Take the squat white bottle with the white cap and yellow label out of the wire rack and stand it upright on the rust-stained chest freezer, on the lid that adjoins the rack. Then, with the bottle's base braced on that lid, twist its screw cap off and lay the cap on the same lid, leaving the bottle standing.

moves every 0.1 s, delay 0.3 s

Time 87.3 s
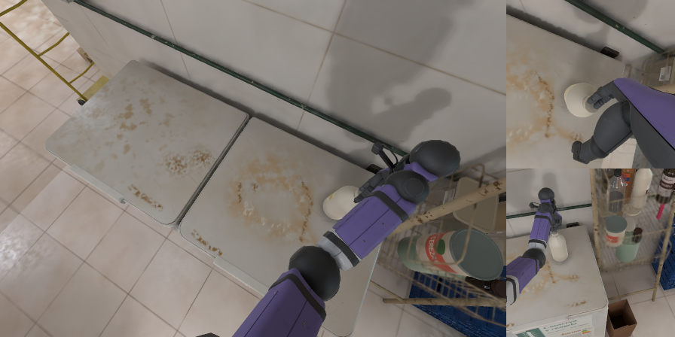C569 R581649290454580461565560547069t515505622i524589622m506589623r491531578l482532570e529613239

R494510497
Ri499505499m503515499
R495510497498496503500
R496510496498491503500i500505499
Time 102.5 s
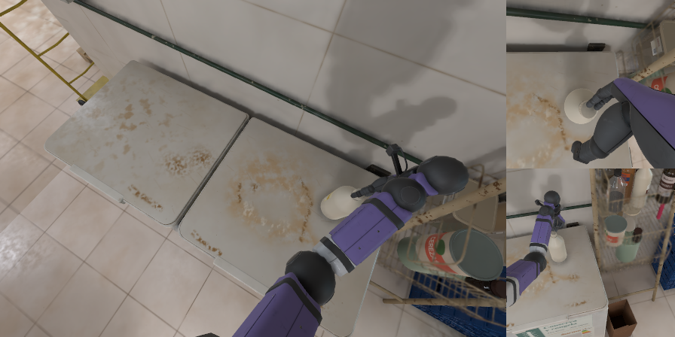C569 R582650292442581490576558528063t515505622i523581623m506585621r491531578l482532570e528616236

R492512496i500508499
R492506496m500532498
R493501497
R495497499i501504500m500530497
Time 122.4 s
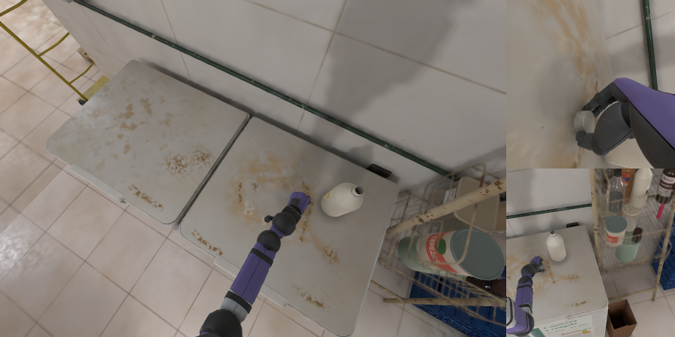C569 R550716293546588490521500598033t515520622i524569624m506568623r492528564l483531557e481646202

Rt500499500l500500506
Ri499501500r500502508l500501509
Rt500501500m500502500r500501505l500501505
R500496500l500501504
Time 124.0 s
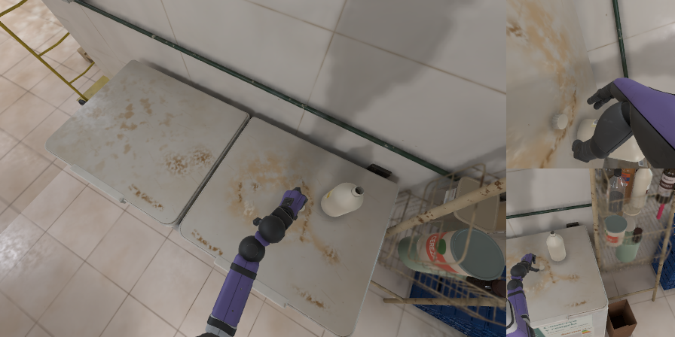C569 R539691289551586495520494598068t515506622i524589623m506589623r491531578l482533569e474646189

R486479495
R493489498501500499500
hold
hold
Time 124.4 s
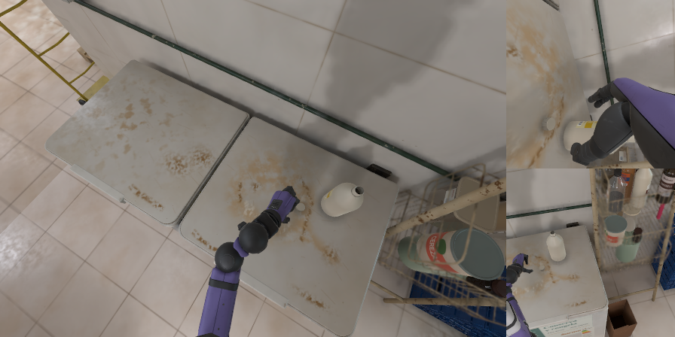C569 R529676285556583500520487597077t515502622i524593622m506593623r491531578l482533569e474646182

hold
hold
hold
hold
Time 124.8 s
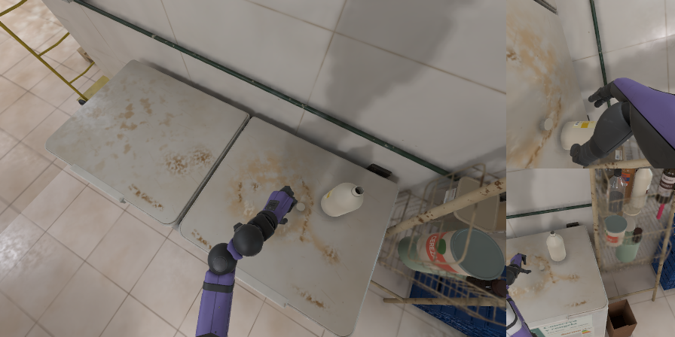C569 R527674285557582501520486597078t515501622i524594622m506594623r491531578l482533569e474646181

hold
hold
hold
hold
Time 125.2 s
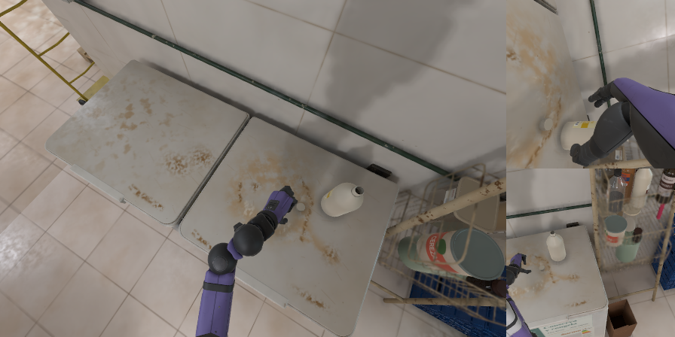C569 R527674284557582500520486597078t515501622i524594622m506594623r491531578l482533569e474646181

hold
hold
hold
hold
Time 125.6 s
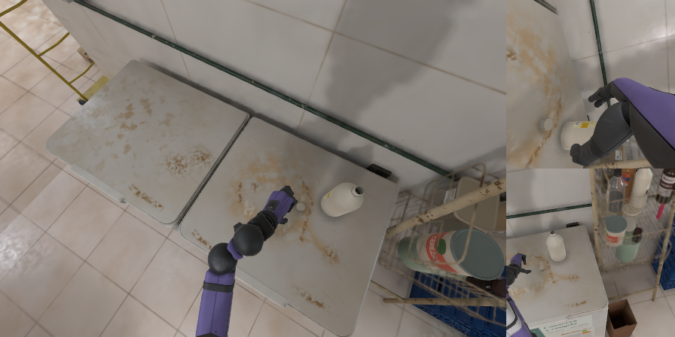C569 R527674285557582500520486597078t515501622i524594622m506594623r491531578l482533569e474646181

done
